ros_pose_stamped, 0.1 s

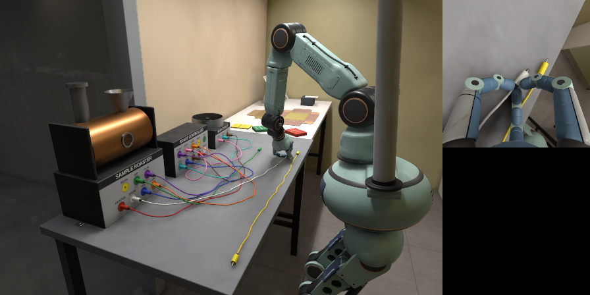R 273 -308 7, -19 -55 -81, -96 -9 28, 9, tips 0 -12 133, 14 8 132, -9 6 132. Base. Camera 4 1033 534, 40 -85 -34, -91 -42 -1
pose: {position: {x: 0.2732, y: -0.3080, z: 0.0067}, orientation: {x: 0.729, y: -0.612, z: 0.110, w: 0.286}}
gripper: {position: 0.0095}
thumb: {thumb_x: 0.0000, thumb_y: -0.0115, thumb_z: 0.1328}
index: {index_x: 0.0136, index_y: 0.0078, index_z: 0.1324}
middle: {middle_x: -0.0091, middle_y: 0.0061, middle_z: 0.1324}
base: {forward: 0.0000, left: 0.0000, turn_left: 0.000}

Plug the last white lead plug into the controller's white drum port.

pose: {position: {x: 0.2724, y: -0.3082, z: 0.0039}, orientation: {x: 0.730, y: -0.612, z: 0.109, w: 0.285}}
gripper: {position: 0.0075}
thumb: {thumb_x: 0.0000, thumb_y: -0.0133, thumb_z: 0.1325}
index: {index_x: 0.0133, index_y: 0.0073, index_z: 0.1332}
middle: {middle_x: -0.0052, middle_y: 0.0032, middle_z: 0.1324}
